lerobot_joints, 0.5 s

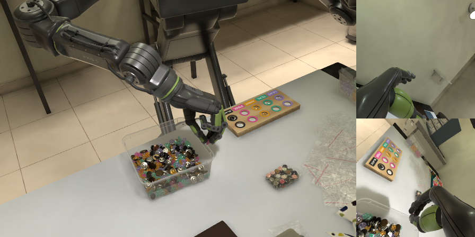R joints 77 50 -87 94 102 -45 -54, 526 -146 91, 27 4 -96, 9 99 6, 0, tips 15 40 124, 23 52 124, 7 55 124, -10 42 60, -21 41 54. L joints 38 39 -16 120 46 -44 89, 544 131 390, 38 -92 -12, -91 -35 -22, 96, tips 15 12 123, 21 -106 124, 4 -106 125, -13 -107 122, -28 -104 102. Torso joints 341. Camera 1066 -311 602, -77 15 -62, 26 96 -9
{"right_j1.pos": 76.9, "right_j2.pos": 49.8, "right_j3.pos": -86.5, "right_j4.pos": 94.3, "right_j5.pos": 101.9, "right_j6.pos": -44.9, "right_j7.pos": -54.5, "right_grip.pos": 0, "right_thumb_x.pos": 15.2, "right_thumb_y.pos": 39.5, "right_thumb_z.pos": 123.5, "right_index_x.pos": 23.4, "right_index_y.pos": 51.6, "right_index_z.pos": 124.1, "right_middle_x.pos": 6.5, "right_middle_y.pos": 55.1, "right_middle_z.pos": 124.5, "right_ring_x.pos": -10.1, "right_ring_y.pos": 41.6, "right_ring_z.pos": 59.6, "right_little_x.pos": -21.4, "right_little_y.pos": 40.9, "right_little_z.pos": 53.8, "left_j1.pos": 38.5, "left_j2.pos": 38.5, "left_j3.pos": -15.7, "left_j4.pos": 119.8, "left_j5.pos": 46.3, "left_j6.pos": -44.3, "left_j7.pos": 88.7, "left_grip.pos": 100, "left_thumb_x.pos": 15.0, "left_thumb_y.pos": 12.0, "left_thumb_z.pos": 123.1, "left_index_x.pos": 21.1, "left_index_y.pos": -105.6, "left_index_z.pos": 124.2, "left_middle_x.pos": 4.0, "left_middle_y.pos": -106.2, "left_middle_z.pos": 125.3, "left_ring_x.pos": -12.6, "left_ring_y.pos": -106.9, "left_ring_z.pos": 121.5, "left_little_x.pos": -28.1, "left_little_y.pos": -104.4, "left_little_z.pos": 102.2, "t1.pos": 341.2}

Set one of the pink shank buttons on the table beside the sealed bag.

{"right_j1.pos": 76.5, "right_j2.pos": 22.4, "right_j3.pos": -86.4, "right_j4.pos": 63.2, "right_j5.pos": 114.9, "right_j6.pos": -71.9, "right_j7.pos": -85.2, "right_grip.pos": 0, "right_thumb_x.pos": 14.7, "right_thumb_y.pos": 40.9, "right_thumb_z.pos": 123.1, "right_index_x.pos": 23.4, "right_index_y.pos": 51.6, "right_index_z.pos": 125.1, "right_middle_x.pos": 6.3, "right_middle_y.pos": 54.2, "right_middle_z.pos": 123.8, "right_ring_x.pos": -10.2, "right_ring_y.pos": 41.5, "right_ring_z.pos": 59.0, "right_little_x.pos": -21.2, "right_little_y.pos": 40.4, "right_little_z.pos": 54.2, "left_j1.pos": 38.4, "left_j2.pos": 38.6, "left_j3.pos": -15.7, "left_j4.pos": 119.9, "left_j5.pos": 46.3, "left_j6.pos": -44.3, "left_j7.pos": 88.8, "left_grip.pos": 100, "left_thumb_x.pos": 15.0, "left_thumb_y.pos": 11.9, "left_thumb_z.pos": 123.1, "left_index_x.pos": 21.1, "left_index_y.pos": -105.6, "left_index_z.pos": 124.2, "left_middle_x.pos": 4.0, "left_middle_y.pos": -106.2, "left_middle_z.pos": 125.3, "left_ring_x.pos": -12.6, "left_ring_y.pos": -106.9, "left_ring_z.pos": 121.5, "left_little_x.pos": -28.1, "left_little_y.pos": -104.4, "left_little_z.pos": 102.2, "t1.pos": 341.3}
